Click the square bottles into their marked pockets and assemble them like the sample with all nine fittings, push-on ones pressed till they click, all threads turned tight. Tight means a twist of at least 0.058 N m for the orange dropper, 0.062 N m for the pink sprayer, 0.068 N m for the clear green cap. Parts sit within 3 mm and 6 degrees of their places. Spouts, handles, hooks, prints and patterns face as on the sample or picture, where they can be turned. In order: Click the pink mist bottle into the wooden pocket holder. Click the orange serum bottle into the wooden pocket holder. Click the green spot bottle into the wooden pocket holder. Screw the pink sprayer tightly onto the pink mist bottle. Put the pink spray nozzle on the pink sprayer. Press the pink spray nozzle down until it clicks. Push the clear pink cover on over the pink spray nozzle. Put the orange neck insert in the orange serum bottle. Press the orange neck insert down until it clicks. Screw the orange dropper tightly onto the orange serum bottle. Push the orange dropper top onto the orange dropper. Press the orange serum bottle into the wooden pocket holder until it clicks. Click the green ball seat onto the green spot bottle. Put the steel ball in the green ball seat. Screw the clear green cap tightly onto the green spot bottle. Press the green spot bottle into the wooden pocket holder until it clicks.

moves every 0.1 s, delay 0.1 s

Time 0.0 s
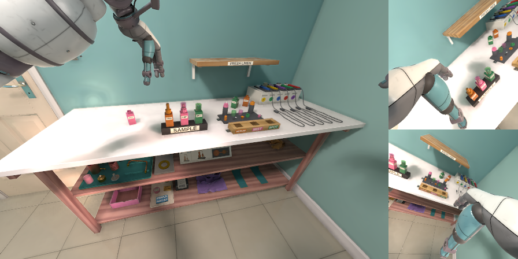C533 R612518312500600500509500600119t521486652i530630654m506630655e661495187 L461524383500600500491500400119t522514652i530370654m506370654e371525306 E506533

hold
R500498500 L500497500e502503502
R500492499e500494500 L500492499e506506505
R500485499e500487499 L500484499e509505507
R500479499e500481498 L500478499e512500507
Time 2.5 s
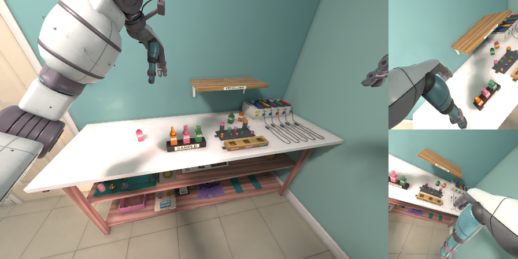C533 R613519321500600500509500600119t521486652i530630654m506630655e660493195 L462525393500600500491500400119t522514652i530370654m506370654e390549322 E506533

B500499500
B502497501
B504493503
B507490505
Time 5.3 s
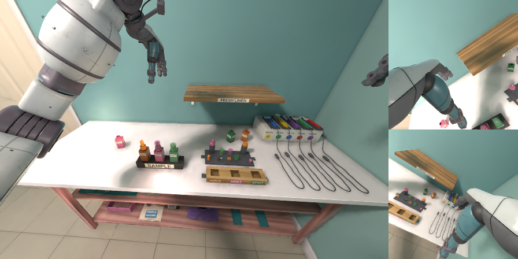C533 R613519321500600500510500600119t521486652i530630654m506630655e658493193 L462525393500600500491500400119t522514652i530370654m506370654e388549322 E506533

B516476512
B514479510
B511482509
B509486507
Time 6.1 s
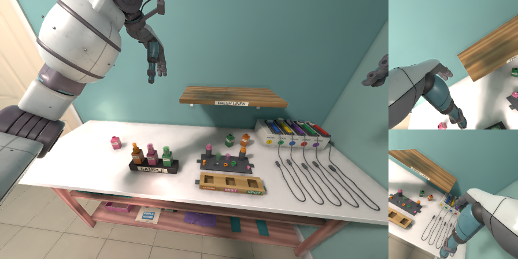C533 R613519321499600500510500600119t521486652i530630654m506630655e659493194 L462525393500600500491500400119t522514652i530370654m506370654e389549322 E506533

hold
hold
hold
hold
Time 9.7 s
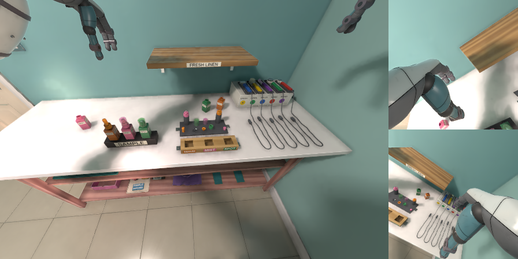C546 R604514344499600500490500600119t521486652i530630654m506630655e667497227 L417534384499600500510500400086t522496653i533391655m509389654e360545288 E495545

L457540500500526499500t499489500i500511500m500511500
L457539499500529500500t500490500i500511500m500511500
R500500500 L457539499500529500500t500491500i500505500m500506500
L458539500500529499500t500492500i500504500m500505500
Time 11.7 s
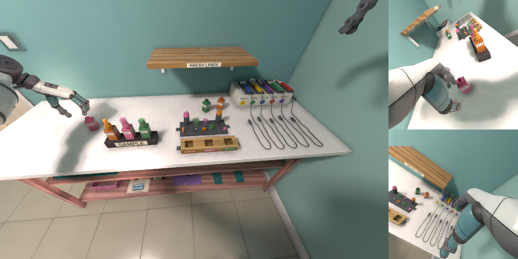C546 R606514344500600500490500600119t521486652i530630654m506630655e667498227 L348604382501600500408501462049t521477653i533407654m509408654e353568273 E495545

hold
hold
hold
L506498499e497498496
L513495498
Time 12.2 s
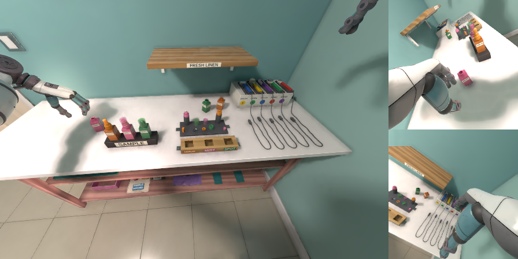C546 R606514344500600500490500600119t521486652i530630654m506630655e667498227 L348604382500600500408500462049t521477653i533407654m509408654e353568273 E495545

L523493496
L530495494
L535498493
L534501493500500500500
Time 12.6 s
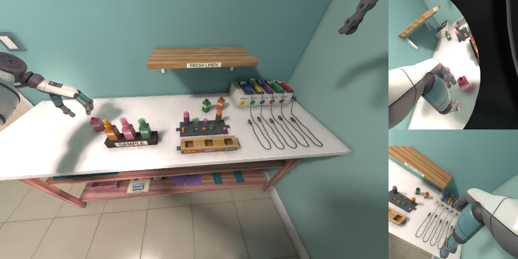C546 R606515344500600500490500600119t521486652i530630654m506630655e667498227 L356602381500600500408500462049t521477653i533407654m509408654e351570269 E495545

L527504494
L519506496
L510506497500501499500
L504503499
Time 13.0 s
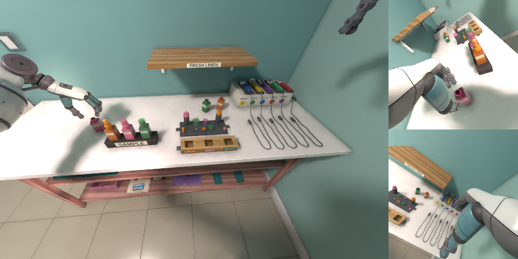C546 R606515344500600500490500600119t521486652i530630654m506630655e667498227 L367603379499600500408499462049t521477653i533407654m509408654e350573265 E495545

L501501500
hold
hold
hold
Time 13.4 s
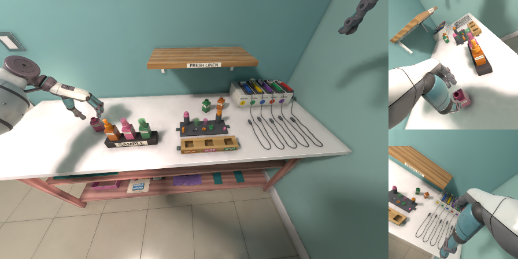C546 R606515344500600500490500600119t521486652i530630654m506630655e667498227 L368604378500600500407500462049t521477653i533407654m509408654e350574265 E495545

L500504500
L500509499
L500516499
L500520500500499500500e499505496
L500519500e499504497
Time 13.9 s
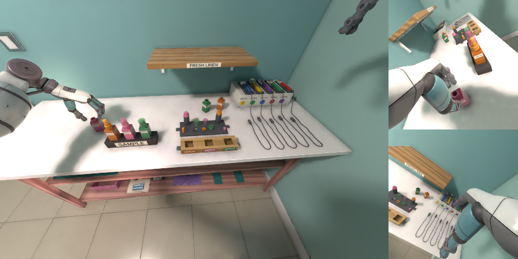C546 R606515344500600500490500600119t521486652i530630654m506630655e667498227 L368607378500600500407500462049t521477653i533407654m509408654e350575264 E495545

L500514500
L500508500
L500505500
hold
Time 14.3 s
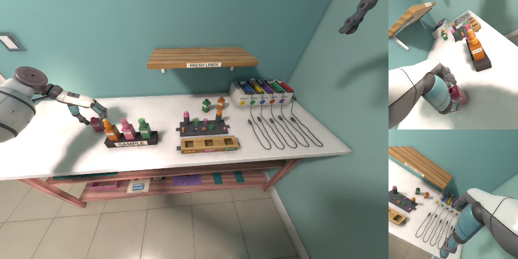C546 R606514344500600500490500600119t521486652i530630654m506630655e667498227 L369613378500600500408500462049t521477653i533407654m509408654e350576263 E495545

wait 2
Lt500496500i500503500m500503500
Lt500495500i500504500m500505500
Lt500495500i500504500
Lt500496500i500504500m501505500
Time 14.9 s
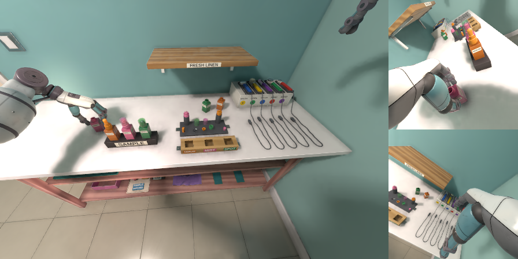C546 R606514344500600500490500600119t521486652i530630654m506630655e667498227 L368613378500600500408500462044t522474653i533409654m509410654e350577263 E495545

Lt500496500i500504500m501505500
Lt500496500i500504500m500505500
Lt500501500i500504500m499500500
Lt500501500i500501500m500499500
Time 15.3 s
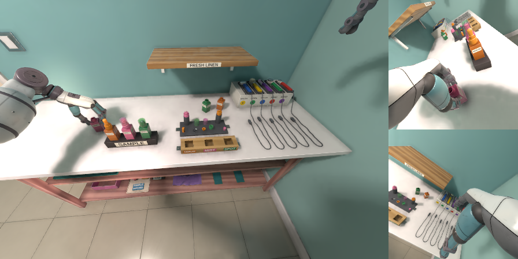C546 R606514344500600500490500600119t521486652i530630654m506630655e667498227 L368613378500600500408500462036t522471654i533414654m509415655e350577263 E495545

Lt501486497i500505499m500506498
Lt502472492i499510497m500513495
Lt503463488i498516496m499518494
Lt503466488i498516495m499517493
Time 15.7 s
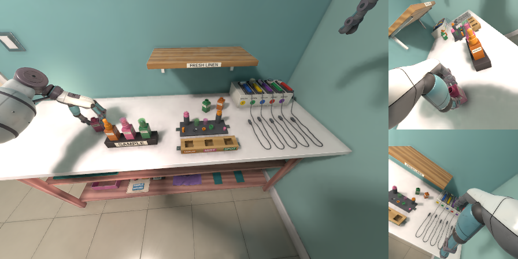C546 R606514344500600500490500600119t521486652i530630654m506630655e667498227 L368613378500600500408500462033t522469653i534415654m509415654e350577263 E495545

L502498500m499518493
L506493500
L515490501
L528489502
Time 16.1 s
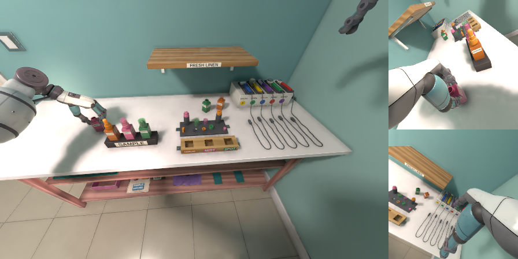C546 R606514344500600500490500600119t521486652i530630654m506630655e667498227 L369613378500600500408500462032t522468653i533416654m509416654e350577263 E495545

L541489502
L551489502
L556489501500502500500e506503508
L558490499500504500500e508502512
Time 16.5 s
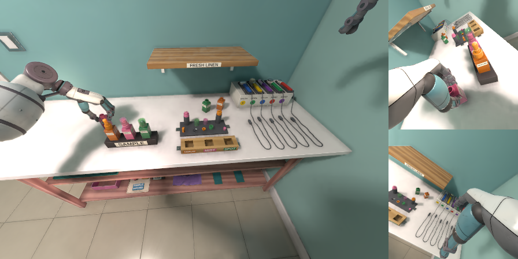C546 R606514344500600500490500600119t521486652i530630654m506630655e667498227 L384608379500600500408500462032t522468653i533416654m509416654e352578265 E495545

L558490498500506499500e510503514
L558491497500507499500
L558492496500508499500
L559492494500508499500
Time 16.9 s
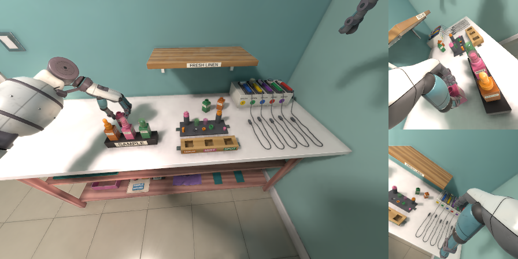C546 R606514344500600500490500600119t521486652i530630654m506630655e667498227 L408604379499600500405499468032t522468653i533416654m509416654e356579271 E495545

L559493493500507500500
L558494492500507500500
L558495491500507499500e518504519
L557496490500507499500e518503519
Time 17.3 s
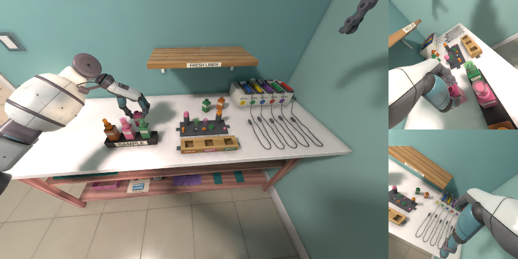C546 R606514344500600500490500600119t521486652i530630654m506630655e667498227 L432601376499600500402499478032t522468653i533416654m509416654e363582279 E495545

L557496489500507500500
L557497488500507500500
L558497487500505499500
L557498485
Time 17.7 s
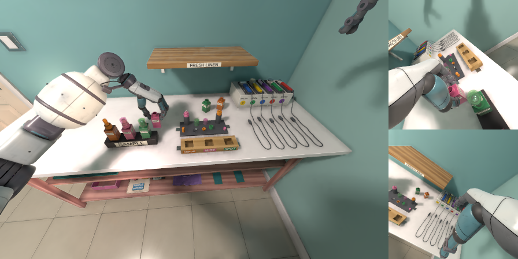C546 R606514344500600500490500600119t521486652i530630654m506630655e667498227 L455600372499600501401499488032t522468653i533416654m509416654e371584287 E495545

L556499484
L556500483e522505516
L556501481
L555501480
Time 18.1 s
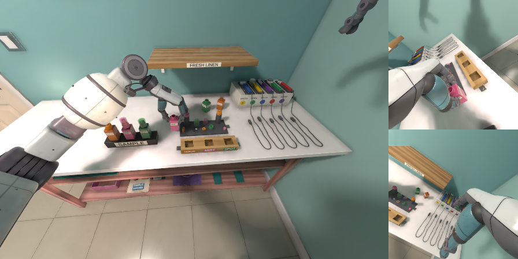C546 R606514344500600500490500600119t521486652i530630654m506630655e667498227 L478599366499600500401499490032t522468653i533416654m509416654e380587293 E495545

L555502479
L554503478
L550505477
L543505479
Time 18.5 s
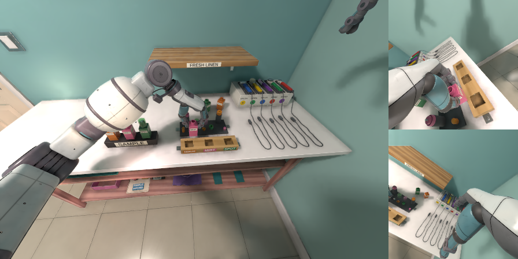C546 R606514344500600500490500600119t521486652i530630654m506630655e667498227 L501600358499600500401500490032t522468653i533416654m509416654e391590299 E495545

L533506482
L524505487
L514504491
L508502495
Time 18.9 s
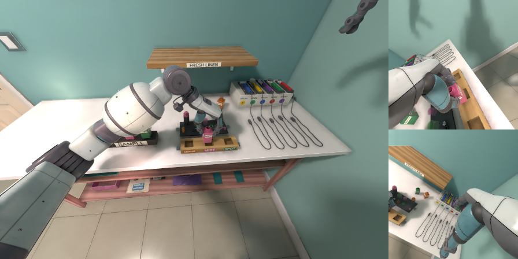C546 R606514344500600500490500600119t521486652i530630654m506630655e667498227 L515603351500600500401500490032t522468653i533416654m509416654e399593303 E495545

L503501498
hold
hold
L499500500
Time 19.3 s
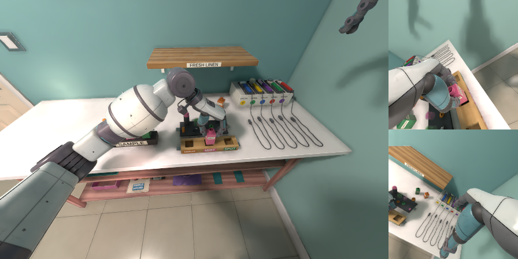C546 R606514344500600500490500600119t521486652i530630654m506630655e667498227 L518603349500600501400500490032t522468653i533416654m509416654e400593303 E495545

hold
hold
hold
L499501500499501500500
L498503499499502499500
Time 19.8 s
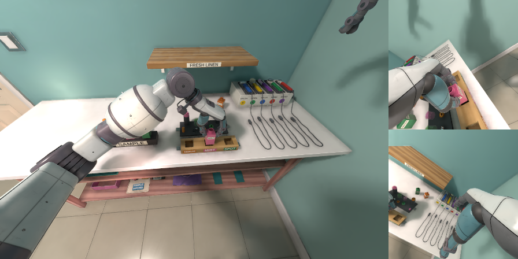C546 R606514344500600500490500600119t521486652i530630654m506630655e667498227 L518603349500600500400500490032t522468653i533416654m509416654e400594303 E495545

L498505499
L499506500
L500507500
L501509500
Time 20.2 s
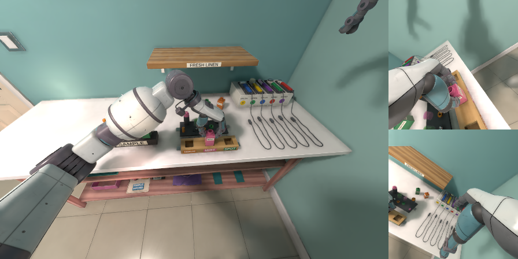C546 R606514344500600500490500600119t521486652i530630654m506630655e667498227 L517606349501600500400501492032t522468653i533416654m509416654e399595302 E495545

L500510500
L500511499e497502497
L500509499
L500507499
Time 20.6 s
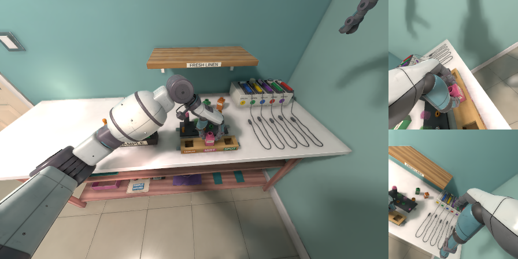C546 R606514344500600500490500600119t521486652i530630654m506630655e667498227 L517610349501600500400501492032t522468653i533416654m509416654e399596300 E495545

L500509499
L500511500
L499514499
L499516500
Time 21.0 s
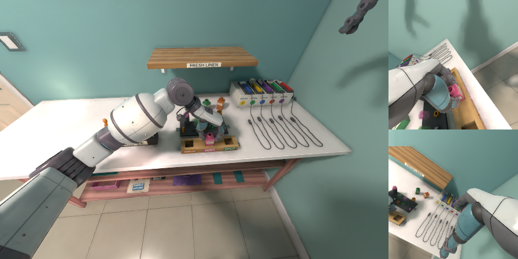C545 R606514344500600500490500600119t521486652i530630654m506630655e667498228 L517612350501600500400501492031t521468653i533416654m509416654e399597300 E495545

L499516499
hold
hold
L499516499
L499517499
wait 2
L500511500t502483496i499508499m499509498
L500505500t500500501i500501500m500501500
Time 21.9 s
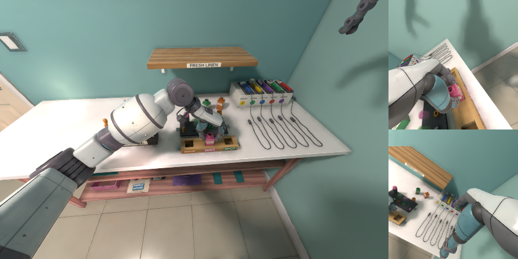C545 R606514344500600500490500600119t521486652i530630654m506630655e667498228 L517612350502600501400502491031t521468652i533416654m509416654e399598300 E495545

L500504500t500501500i500499500m500499500
L500503500
Lt500500499i500499500m500499500
L499500500i500499500m500499500
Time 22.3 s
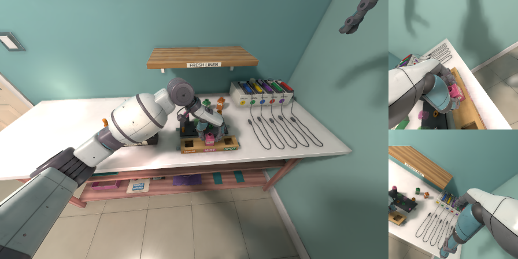C546 R606514344500600500490500600119t521486652i530630654m506630655e667498227 L517612349501600500400501492036t521471653i533414654m509415654e399597300 E495545

L500494500t500504500i500495500m500495500
L501486499t500508500i500490500m500491500
L505475499500499500500t500507501
L511468499501497499500i500496501m500496501
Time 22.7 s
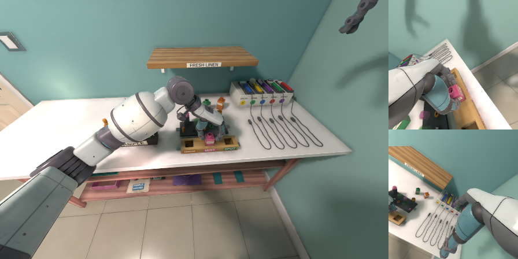C546 R606514344500600500490500600119t521486652i530630654m506630655e667498227 L517610349501600500400501492044t521474652i533409654m509410654e399596301 E495545

L522464503505488498500i500501501
L532468509508479497500i500502500m500501500
L537478521510475496500
L537489533510476496500
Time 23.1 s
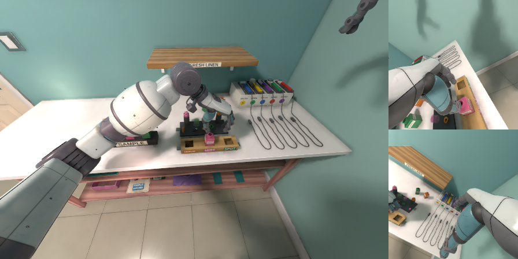C546 R606514344500600500490500600119t521486652i530630654m506630655e667498227 L525596351503600505403504477052t521478653i533406655m509406655e404592306 E495545

L531499544509479497500
L525504549509481498500
L518506553508483499500
L514506553508485500500e524495509
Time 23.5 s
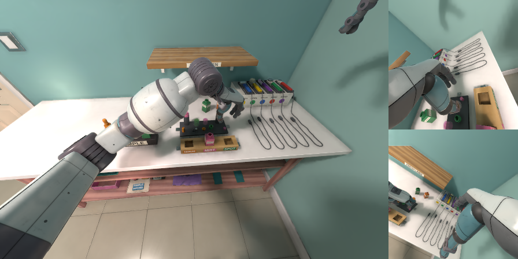C546 R606514344500600500490500600119t521486652i530630654m506630655e667498227 L538594367503598518414511450052t521478653i533406654m509406654e416591311 E495545

L511507555507486500500e523494509
L509507555507487500500e523495508
L506508556507487501500e524495507
L504506556507487501500e525493507
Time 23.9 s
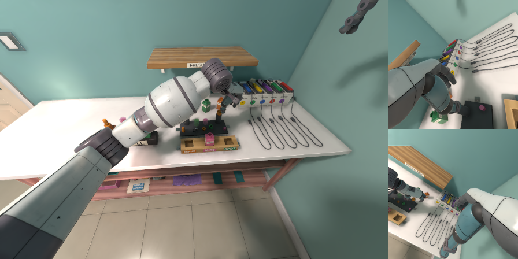C546 R606514344500600500490500600119t521486652i530630654m506630655e667498227 L543596389498597526426516435052t521478653i533406654m509406654e427589315 E495545

L503507555507487501500e526493507
L501507554507487501500e527493507
L500506550507487502500e526492506
L499504543506489502500e523491505
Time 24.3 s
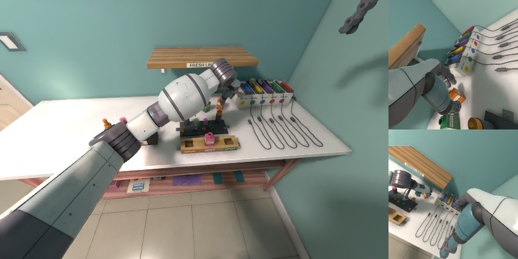C546 R606514344500600500490500600119t521486652i530630654m506630655e667498227 L544599411491594532438520424052t521478653i533406654m509406654e438585318 E495545

L498504532504493501500
L498502523
L497502513
L499501506
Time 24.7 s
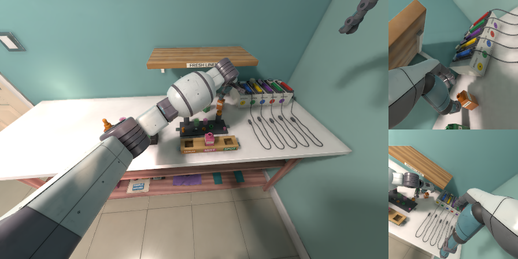C546 R606514344500600500490500600119t521486652i530630654m506630655e667498227 L543600425486593535447523419052t521478653i533406654m509406654e445582320 E495545

hold
L500500501
hold
hold
hold
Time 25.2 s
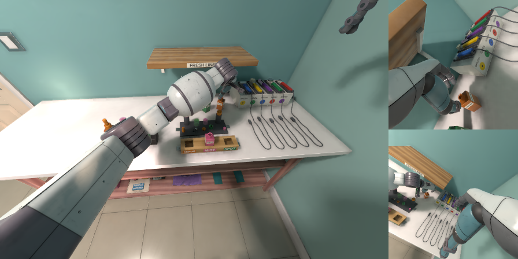C546 R606514344500600500490500600119t521486652i530630654m506630655e667498227 L543600427486592536446524419052t521478653i533406654m509406654e446582320 E495545

L499505500
L499510501
L499518501
L500522501
L500525500
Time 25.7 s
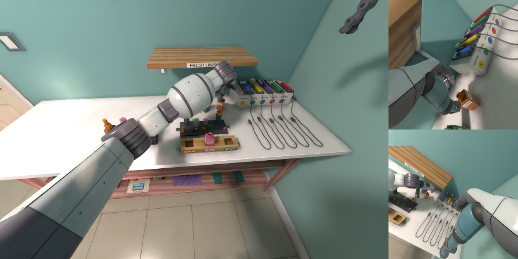C546 R606514344500600500490500600119t521486652i530630654m506630655e667498227 L542604427486592536447523419052t521478653i533406654m509406654e446583319 E495545

L500524500
L500520500
L500516500e498504498
L500510500e498502499
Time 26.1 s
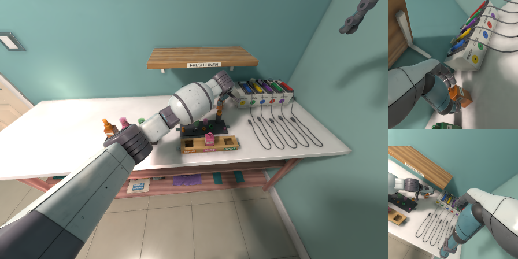C546 R606514344500600500490500600119t521486652i530630654m506630655e667498227 L542613427486592536447523419052t521478653i533406654m509406654e446588317 E495545

L499505500
hold
hold
hold
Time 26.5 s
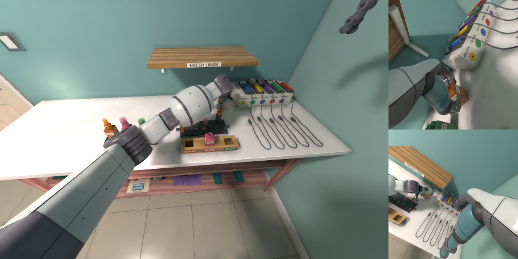C546 R606514344500600500490500600119t521486652i530630654m506630655e667498227 L542616427486592536446524419051t521478653i533406654m509406654e446589317 E495545

Lt500497500i500503500m500503500
Lt500495500i500504500m500505500
hold
Lt500496500i500504500m500504500
Lt500496500i500504500m500504500
Lt500496500i500504500m500504500
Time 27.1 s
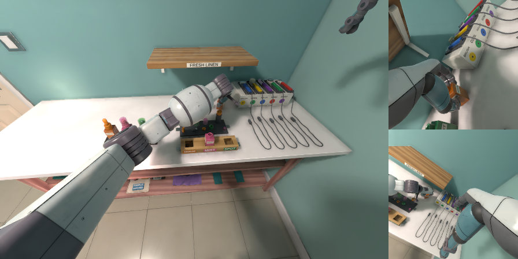C546 R606514344500600500490500600119t521486652i530630654m506630655e667498227 L542616427486592536446524419041t521473653i533411654m509412654e446589317 E495545

Lt500496500i500504500m500504500
Lt500501500i500504500m500499500
Lt500499500i500499500m500501500
Lt501486497i500504499m500506498
